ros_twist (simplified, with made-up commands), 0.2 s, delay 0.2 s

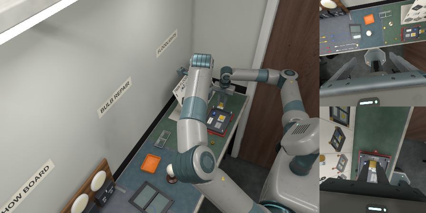R 513 -573 96, 1 -1 -100, -100 -3 -1, 25. L 461 -7 548, 0 0 -100, 0 -100 0, 128. Base. Camera 208 673 1329, 38 -60 -71, -87 -49 -6

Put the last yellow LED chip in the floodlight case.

right_twist: {linear: {x: -0.028, y: 0.120, z: -0.134}, angular: {x: 0.00, y: 0.00, z: -0.04}}
right_gripper: {position: 0.017}
left_twist: {linear: {x: 0.000, y: 0.000, z: 0.000}, angular: {x: 0.00, y: 0.00, z: 0.00}}
left_gripper: {position: 0.128}
cmd_vel: {linear: {x: 0.000, y: 0.000}, angular: {z: 0.00}}
